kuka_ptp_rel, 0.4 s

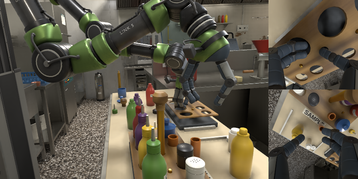R joints 13 15 103 -22 -84 -148, 575 -375 1107, 0 0 -100, -66 75 0, 39, tips 0 -29 145, 12 28 146, -12 28 146. L joints -30 40 39 -41 -73 -93, 650 -29 964, 0 0 -100, 70 72 1, 23, tips 0 21 129, 12 -20 131, -12 -20 130. Torso joints 813. Base. Camera 367 -790 1238, 9 97 -23, 99 -11 -5

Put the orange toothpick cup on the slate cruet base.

R: PTP_REL {A1 -0.54, A2 0.60, A3 0.23, A4 -1.32, A5 -1.71, A6 1.73}
R: GRIP(39.5)
L: PTP_REL {A1 0.06, A2 -1.28, A3 4.58, A4 0.64, A5 -2.45, A6 -2.30}
L: GRIP(27.7)
L: SET_middle({middle_x 0.0, middle_y -1.0, middle_z 0.0})
